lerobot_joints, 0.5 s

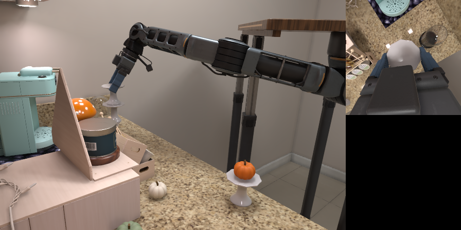R joints 75 103 91 48 104 80 124, 251 -811 210, 19 -46 -87, -93 -38 0, 84. Torso joints 292. Camera 1210 -466 420, -95 -11 -31, -12 99 2
{"j1.pos": 75.0, "j2.pos": 102.9, "j3.pos": 91.4, "j4.pos": 47.8, "j5.pos": 104.3, "j6.pos": 80.4, "j7.pos": 124.3, "grip.pos": 89, "t1.pos": 291.8}

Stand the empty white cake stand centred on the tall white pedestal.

{"j1.pos": 75.1, "j2.pos": 102.9, "j3.pos": 91.4, "j4.pos": 47.6, "j5.pos": 104.3, "j6.pos": 80.4, "j7.pos": 124.3, "grip.pos": 100, "t1.pos": 291.7}
